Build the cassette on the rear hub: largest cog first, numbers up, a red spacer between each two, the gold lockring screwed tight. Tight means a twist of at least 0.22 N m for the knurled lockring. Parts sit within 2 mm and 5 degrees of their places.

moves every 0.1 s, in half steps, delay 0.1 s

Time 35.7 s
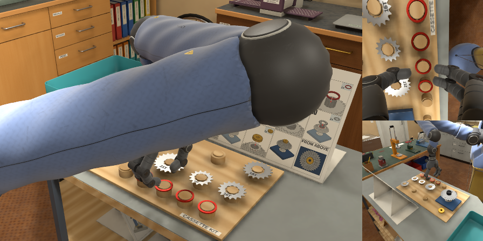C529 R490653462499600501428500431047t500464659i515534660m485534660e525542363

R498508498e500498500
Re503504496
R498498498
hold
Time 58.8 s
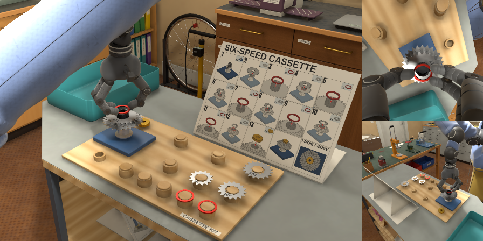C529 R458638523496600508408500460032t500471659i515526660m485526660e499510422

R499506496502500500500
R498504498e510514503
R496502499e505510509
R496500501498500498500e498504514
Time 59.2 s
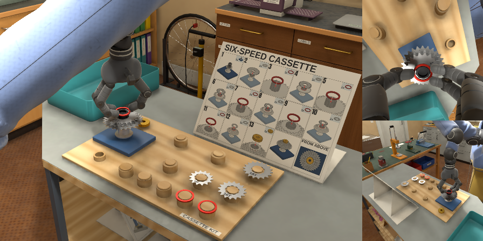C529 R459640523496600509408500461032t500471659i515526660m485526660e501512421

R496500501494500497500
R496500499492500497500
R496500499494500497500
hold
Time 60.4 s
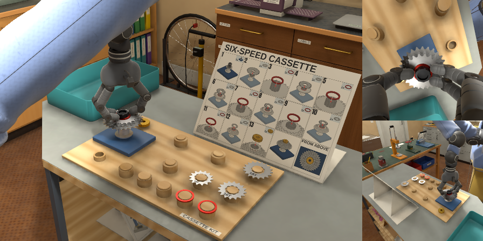C529 R459643523498600504408500461032t500471659i515525660m485526660e498511426

Rt500496500i500504500m500504500
Rt500496500i500504500m500504500
Ri500504500
hold
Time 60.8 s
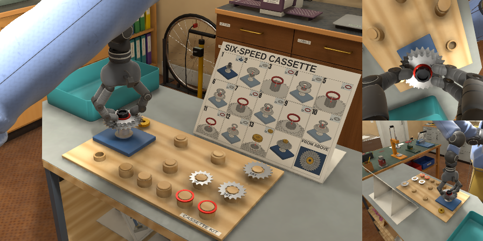C529 R459643523498600504408500461040t500467659i515529660m485530660e499511426

Rm500501500
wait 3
R503488496
R511476491t500497500i500504501m500504501
R533470482498498498500t500494507i500512514m500512514
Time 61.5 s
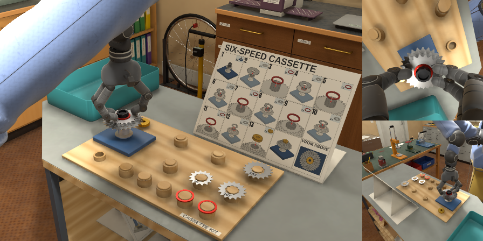C529 R459642523498600504408500460042t500466659i515531660m485531660e499511426

R556470472498496498500t500484517i500519518m500519518
R576474462498496500500t500484515i500515513m500515513
R587478456500496500500i500509506m500508506e533514434
R593484454498496498500t500494503m500503502e533518436
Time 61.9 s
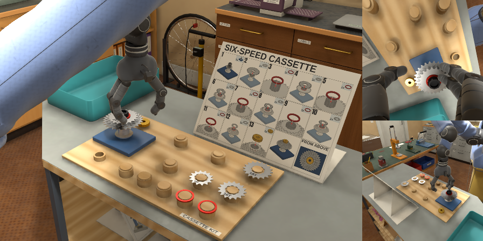C529 R473636516498600503409500458079t500449675i515550677m485551677e502510416

R593488453498496498500t500499500
R593490454498496498500t500499500
R593494454498494498500
R593496453
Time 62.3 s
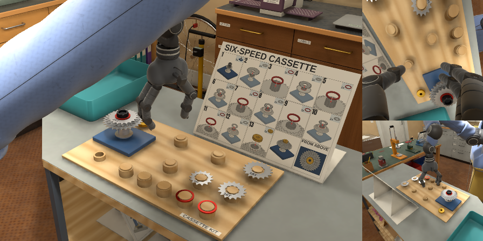C529 R494635506498600503411500455084t500446677i515553679m485553678e509513401

R593500453498496498500
R595502453496496497500
R595504453496496497500e519524466
R595508455499496496500
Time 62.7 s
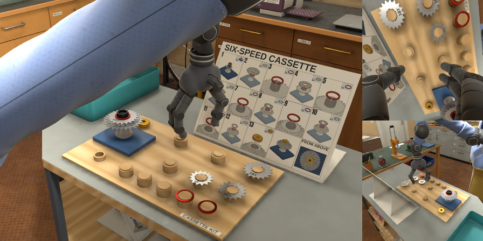C529 R515635496498600502412499452085t500446677i515553679m485553678e513517390

R593512454499496496500
R593514454498496498500
R591520454498496498500
R582526459499496496500
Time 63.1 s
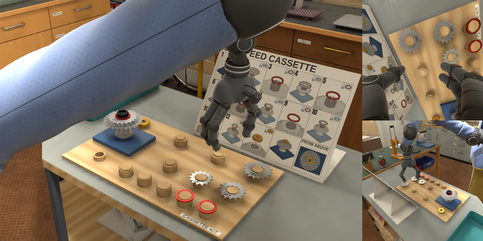C529 R536639487498600501414499449085t500446677i515553679m485553678e517522382

R572530464499496496500
R552534473498496498500
R535534481498496498500
R518528490
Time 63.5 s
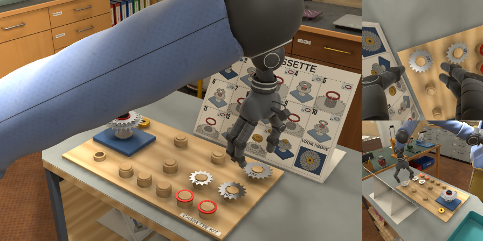C529 R550647480499600500416499446085t500446677i515553679m485553678e519527379

R505518495
R499506496
R498500498
hold
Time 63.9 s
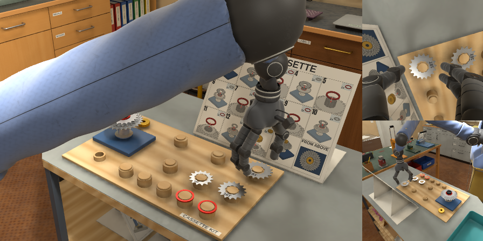C529 R552651479500600500416500446085t500446677i515553679m485553678e520529379

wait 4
R496494499
hold
hold
hold
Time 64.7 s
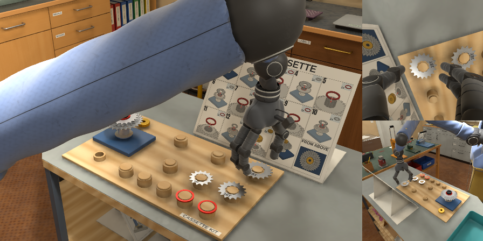C529 R552651479500600500416500446085t500446677i515553679m485553678e520529379

R498508498
R498520498
R498524498
R498520498
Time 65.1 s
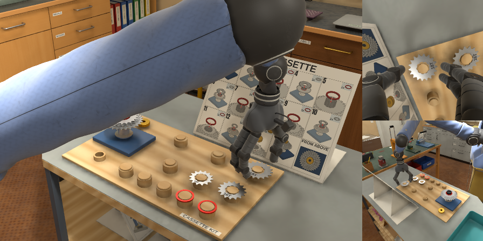C529 R552654479500600500416500446085t500446677i515553679m485553678e521530380

R498514498
R496506497
R496500497
hold
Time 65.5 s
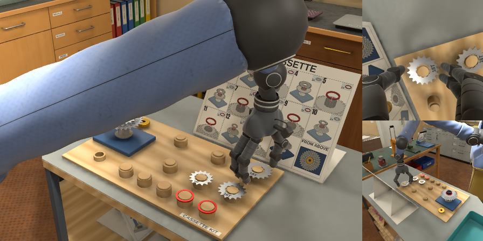C529 R552657479500600500416500446085t500446677i515553679m485553678e522532380

Rt500504500i500496500m500496500
Rm500495500
Rt500505500i500496500
Rt500505498i500495498m500495497
Rt500505496i500495496m500495495
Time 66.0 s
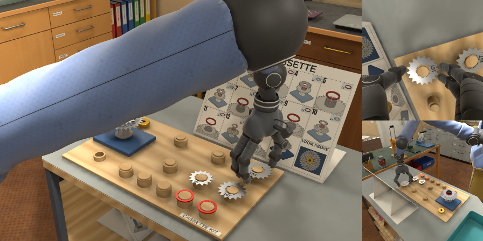C529 R552657479500600500416500446077t500449677i515549679m485549678e522532380

Rt500502498i500499499m500499499
Rt500504500i500498501m500498501
Rt500505501i500497502m500496502
Ri500496501
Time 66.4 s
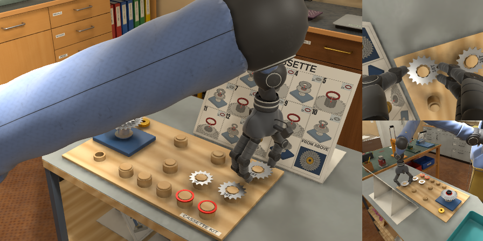C529 R552657479500600500416500446071t500453675i515547677m485546676e522532380

Rt500505499i500495499m500495499
Ri500496499
hold
hold
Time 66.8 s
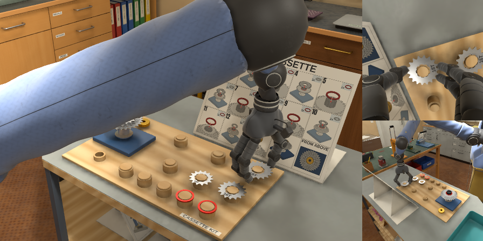C529 R552657479500600500416500446069t500454675i515545677m485545677e522532380

R498492500
R496484499
R494470499
R490458503
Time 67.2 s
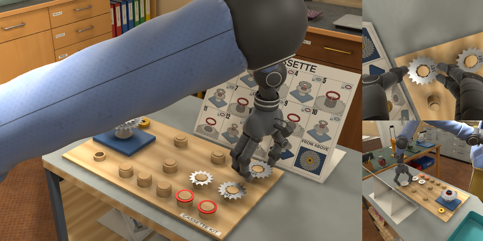C529 R552656479500600500416500446069t500454675i515545677m485545676e521531380

R470446512502500502500
R448440523
R429442530e490480515
R414450538e489480521
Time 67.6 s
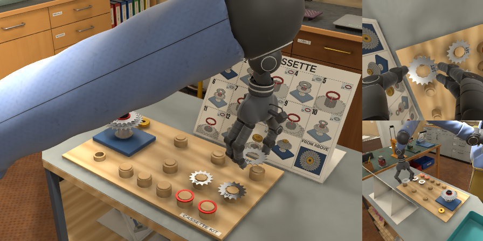C529 R546646482499600501416500446069t500454675i515545677m485545676e519526379

R407460542502500502500e488480529
R405466543
R405472543
R403476543502500502500
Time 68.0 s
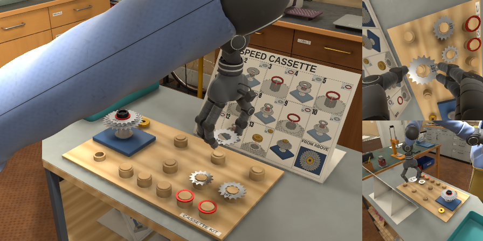C529 R527637491499600502416500446069t500454675i515545677m485545676e516520384

R403478543
R403482543501500504500
R401486545
R403488545
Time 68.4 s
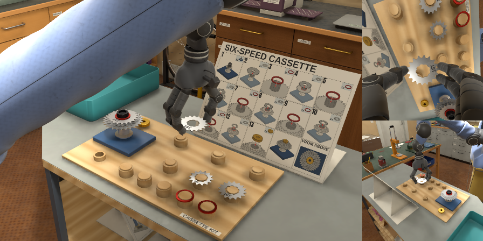C529 R507633500498600502416500446069t500454675i515545677m485545676e511515393

R403488543504500503500
R401490545e487498547
R401494545503498505500
R403500545
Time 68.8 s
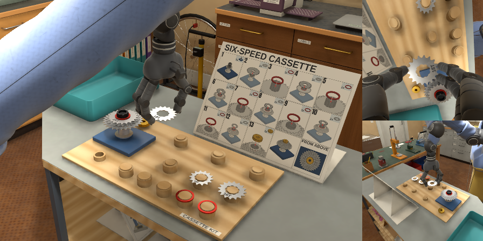C529 R486632510498600503416500446069t500454675i515545677m485545676e506511404

R407502542501500504500
R416504537
R433506529
R451510521504500503500
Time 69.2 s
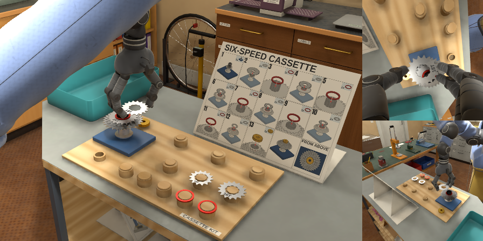C529 R466633520496600504416499446069t500454675i515545677m485545676e500508417

R468510514
R483512506502500502500
R492506503
hold
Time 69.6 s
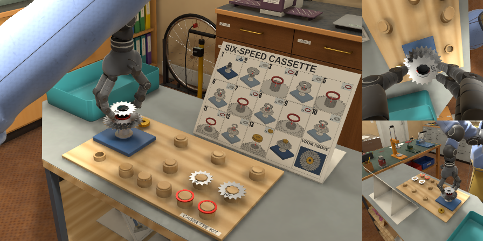C529 R459636523495600505416498446069t500454675i515545677m485545676e498508422

hold
R496496497
hold
hold
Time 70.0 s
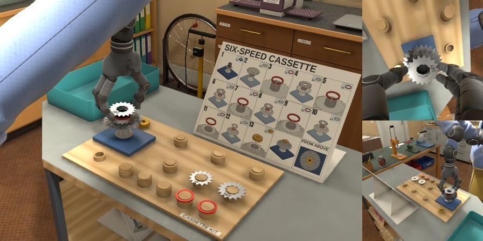C529 R459636523495600505416498446069t500454675i515545677m485545676e498509422

R498502498
R498508498498500500500
R498508498
R498504500
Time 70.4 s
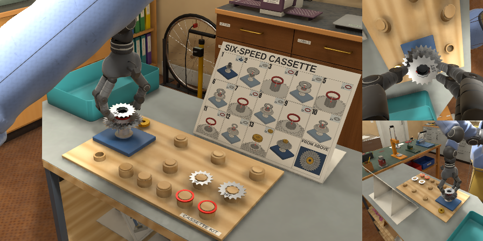C529 R459637523494600504416498446069t500454675i515545677m485545676e498509423

R496500499
R496498499500500498500
R496498499495500495500e497508522
R496498501491500495500e493512533
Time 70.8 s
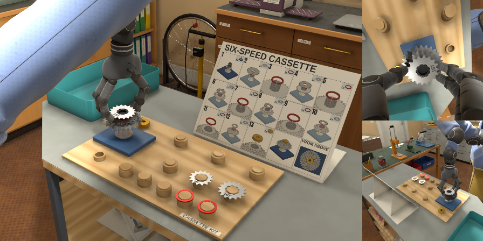C529 R459638523495600504416498446069t500454675i515545677m485545676e498509424

R496500501493500495500e496514530
R496500497495500495500e501516518
hold
R498496498
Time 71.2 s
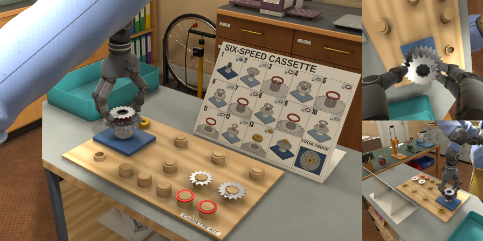C529 R458639523498600499416498446069t500454675i515545677m485544676e497511429

hold
hold
R498500500
R498502500t500504500m500498500
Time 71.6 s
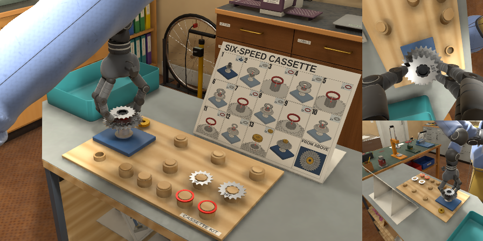C529 R458639523499600498416498446069t500454675i515545677m485544676e497511429

Rt500501500i500499500m500499500
Rt500499501i500501501m500501501
Rt500498502i500502501m500502502
Rt500497501i500503500m500503501
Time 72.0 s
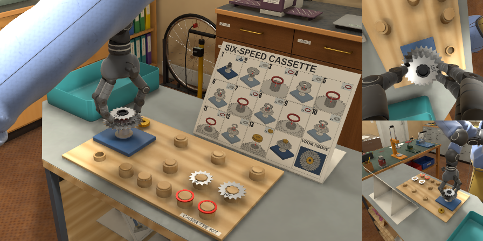C529 R458639524499600498416498446071t500453675i515546678m485545677e497512430

Rt500496501i500504500m500504501
hold
hold
Rt500499500m500502500
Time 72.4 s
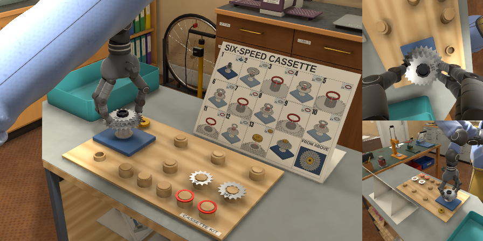C529 R459639524499600498416498446080t500448677i515550678m485550678e497512430

Ri500501500
Rt500499500
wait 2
R501490492
R506482483t500504500i500496500m500496500
R517478464500502500500t500510491i500488488m500488488
R530478446500504498500t500512487i500488487
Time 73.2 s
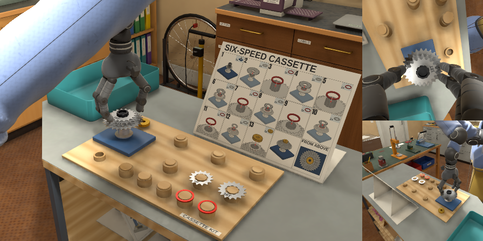C529 R460637521499600498416498446076t500450677i515548677m485549678e498511427

R543482427500504498500t500512485i500489485m500489485
R550486416500504500500t500507495i500500501m500500501
R553492412500504500500t500501502i500500502m500500501e549530410
R551496412t500497502i500498496m500498496e547536412
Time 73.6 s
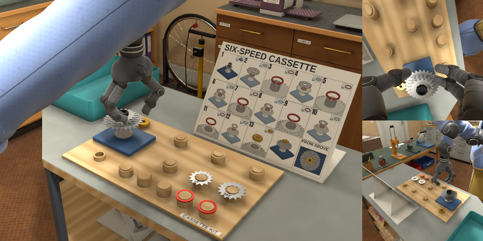C529 R470634505499600499414499449051t500464663i515537666m485538667e505512411

R551502412498504498500t500499497
R551504412t500501494m500498495
R551506412498504498500t500502497i500501500m500501500
R553510412498504498500t500501501i500499499m500499499
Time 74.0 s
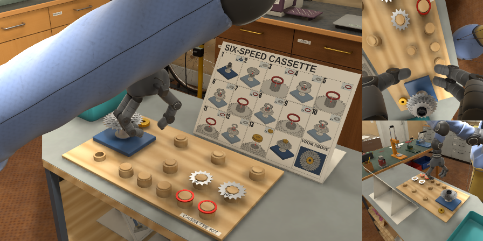C529 R482635487499600500413499450048t500463660i515534660m485534661e515520389

R553516412498504500500t500499501i500500499m500500499
R550518416498504498500t500500501e537586412
R540520431498504498500t500501498i500501500
R532520446t500502497
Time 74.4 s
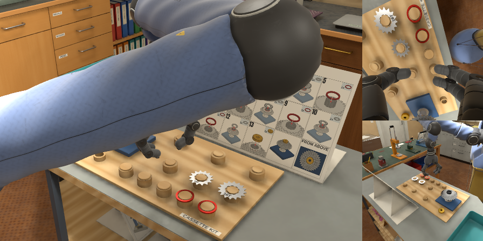C529 R493639469499600501412499453048t500463661i515534660m485534660e523536368

R527518453496502497500e508534457
R524520455496502497500t500500499e500514458
R522524457498504498500e500520458
R522532459e500522458
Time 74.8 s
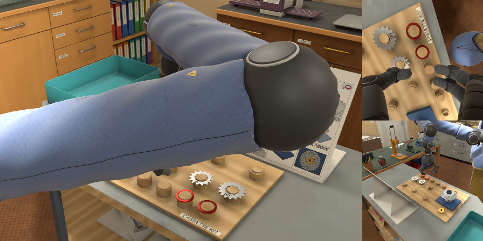C529 R499644459499600500411499455047t500465658i515534660m485534660e526546356

R519536464500504498500e495504467
R514538474e491486479
R506530485e489474490
R501520492500502498500e492480499
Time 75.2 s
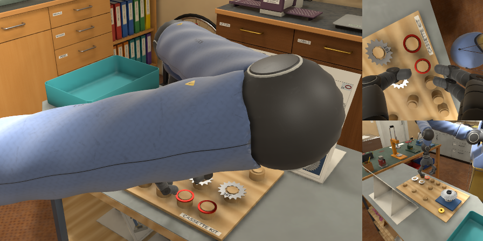C529 R503653452500600500410500457047t500465659i515534660m485534660e525547349

R499510496e496490499
hold
R498498500500500500500
R498496500
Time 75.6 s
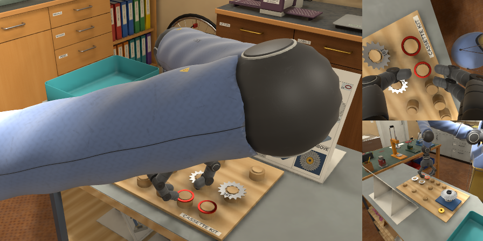C529 R504655452500600500410500457047t500465659i515534660m485534660e524543349

hold
R498504500e500500500
R498514498e497492504
R498518498e495486505
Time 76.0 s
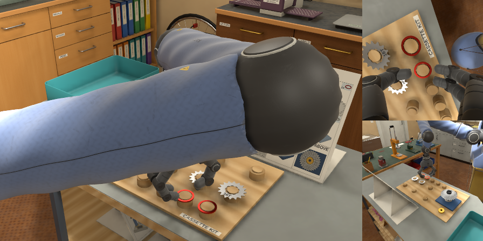C529 R504657452500600500410500457047t500465659i515534660m485534660e524542349

R498514500e495484505
R496506499e497492504
Re500500498
hold
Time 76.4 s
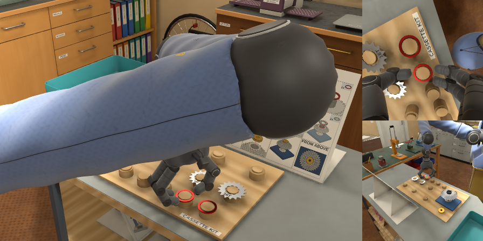C529 R504660452500600500410500457047t500465659i515534660m485534660e522539351

Rt500501500i500499500m500498500
R498498500t500509500i500490500m500490500
Rt500511500i500489500m500489500
Rt500506500i500495500m500495500
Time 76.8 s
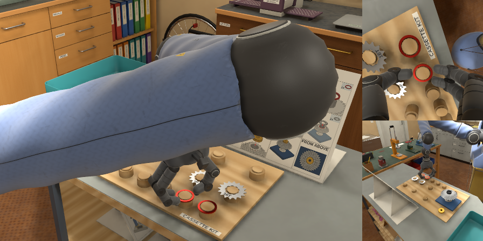C529 R504660452500600500410500457037t500469659i515529660m485529660e522539351

Rt500499500i500501500m500500499
Rt500500498i500499499m500498498
Rt500501498
Rt500502499i500498500m500497500
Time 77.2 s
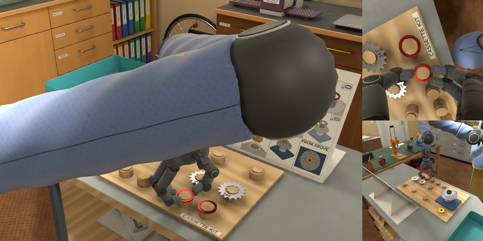C529 R504660452500600500410500457034t500471658i515527660m485527659e522539351

Ri500498500m500498500
hold
Rt500503500i500498500m500498500
hold
R498494500e496490499
R498488500e490474501
R496474499502500500500t500503499i500497499m500497499e480456499
